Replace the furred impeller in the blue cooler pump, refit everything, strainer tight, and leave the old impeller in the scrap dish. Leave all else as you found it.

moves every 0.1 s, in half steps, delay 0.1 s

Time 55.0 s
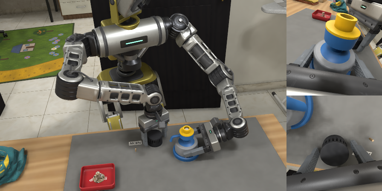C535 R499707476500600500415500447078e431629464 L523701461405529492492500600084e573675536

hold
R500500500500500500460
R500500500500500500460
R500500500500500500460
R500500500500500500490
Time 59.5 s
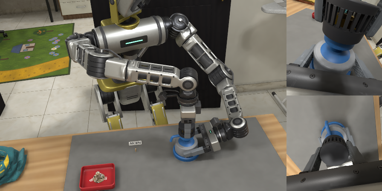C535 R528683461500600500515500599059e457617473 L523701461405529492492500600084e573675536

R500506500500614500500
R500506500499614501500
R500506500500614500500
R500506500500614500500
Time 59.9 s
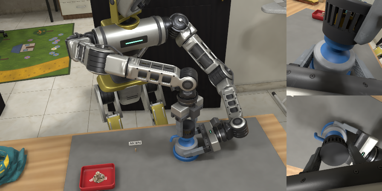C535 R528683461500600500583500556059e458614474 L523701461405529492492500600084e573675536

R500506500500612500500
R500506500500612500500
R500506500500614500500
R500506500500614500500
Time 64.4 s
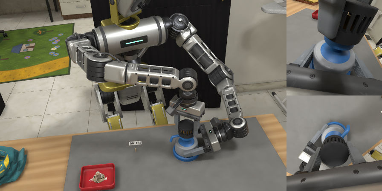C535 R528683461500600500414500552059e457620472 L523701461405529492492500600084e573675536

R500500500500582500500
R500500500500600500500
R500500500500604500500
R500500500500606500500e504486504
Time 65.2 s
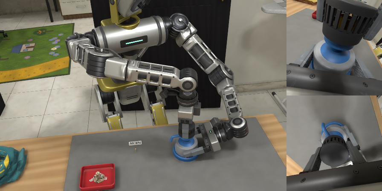C535 R528683461500600500532500595059e457617473 L523701461405529492492500600084e573675536

R501502499500606500500
R501502499500606500500e503482508
R501502499500606500500
R501502499500606500500
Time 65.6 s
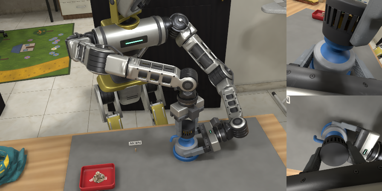C535 R528683461500600500589500545059e458614474 L523701461405529492492500600084e573675536

R501502499500604500500
R501502499500604500500
R501502499500606500500
R501502499499606499500
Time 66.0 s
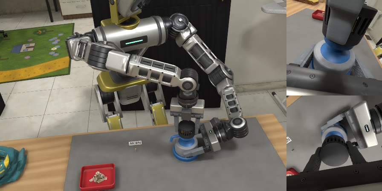C535 R528683461500600500596500471059e459612476 L523701461405529492492500600084e573675536

R500502500499604499500
R500502500500604500500
R500502500500598500500
R500502500500564500500
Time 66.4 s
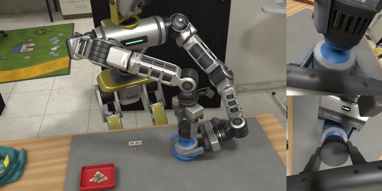C535 R528683461500600500549500413059e460609477 L523701461405529492492500600084e573675536

hold
hold
hold
R500500500500500500515
hold
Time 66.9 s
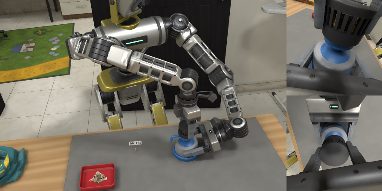C535 R528683461500600500531500405059e461608478 L523701461405529492492500600084e573675536

hold
R501500499
R501500499499476499500
R500502500500434500500
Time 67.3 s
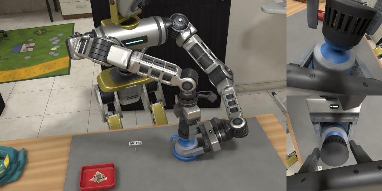C535 R528683461500600500531500405074e461608478 L523701461405529492492500600084e573675536

R500500500500404500500
R500500500500394500500
R500500500500392500500
R500502500500392500500
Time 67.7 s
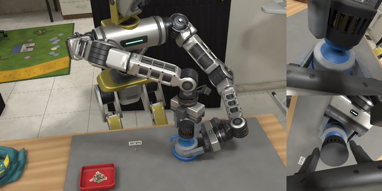C535 R528683461500600500580500440074e460610476 L523701461405529492492500600084e573675536

R501500499500392500500
R501500499500392500500
R500500500500392500500e496508496
R500500500500392500500
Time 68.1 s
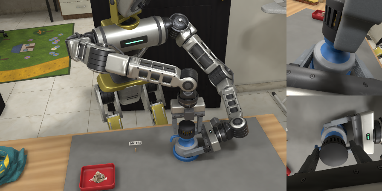C535 R528683461500600500599500514074e459614475 L523701461405529492492500600084e573675536

R500500500500392500500
R500502500500392500500
R500502500500392500500
R500500500500392500500
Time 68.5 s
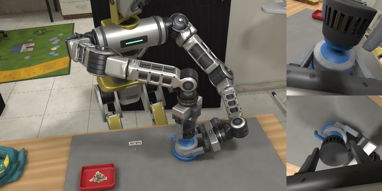C535 R528683461500600500559500580074e458616474 L523701461405529492492500600084e573675536

R500500497500392500500
R501500499500392500500
R500500500500392500500
R500500500500392500500
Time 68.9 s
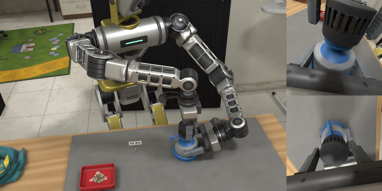C535 R528683461500600500485500599074e457619473 L523701461405529492492500600084e573675536

R500502500500392500500
R500500500500392500500e499504499
R500500500500392500500
R500500500500392500500
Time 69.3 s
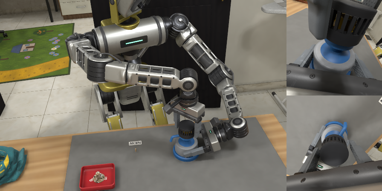C535 R528683461500600500419500558074e457620472 L523701461405529492492500600084e573675536

R500502500501414501500
R500500500500456500500
R501500499
hold
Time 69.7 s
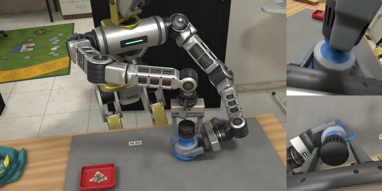C535 R528683461500600500400500504074e457622472 L523701461405529492492500600084e573675536

hold
R500500500500500500460
R500500500500500500460
R500500500500500500460
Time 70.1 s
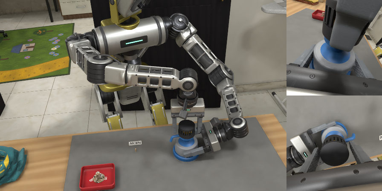C535 R528683461500600500400500503060e457622472 L523701461405529492492500600084e573675536

R500500500500500500490
R500500500500526500490
R501500499500570500490
R501502499500600500500
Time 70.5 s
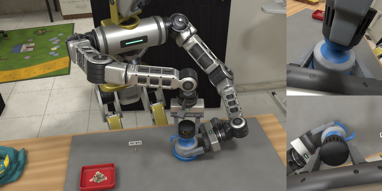C535 R528683461500600500401500517059e457621472 L523701461405529492492500600084e573675536

R500502500500610500500e504484504
R500502500500612500500
R500502500500614500500
R500502500500614500500
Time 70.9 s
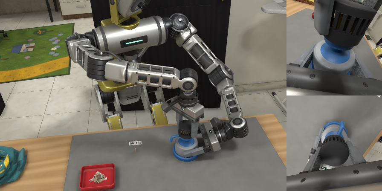C535 R528683461500600500444500583059e457619473 L523701461405529492492500600084e573675536

R500502500500612500500
R500502500500612500500
R500502500500614500500
R500502500500614500500
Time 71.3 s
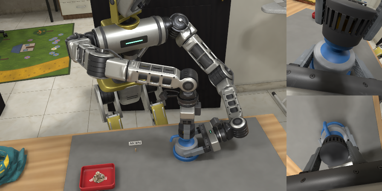C535 R528684461500600500523500597059e458617473 L523701461405529492492500600084e573675536

R500502500500612500500
R500502500500612500500
R500502500500612500500
R501502501500614500500e506482508
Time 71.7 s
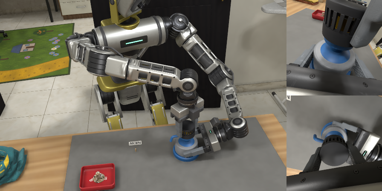C535 R528684461500600500587500549059e458615474 L523701461405529492492500600084e573675536

R501502501500614500500
R501502501500606500500
R501502501500596500500
R501502501500584500500
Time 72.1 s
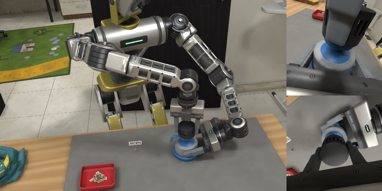C535 R528684461500600500596500473059e459612476 L523701461405529492492500600084e573675536

R501502501500574500500
R500500497500556500500
hold
R500500497500514500500
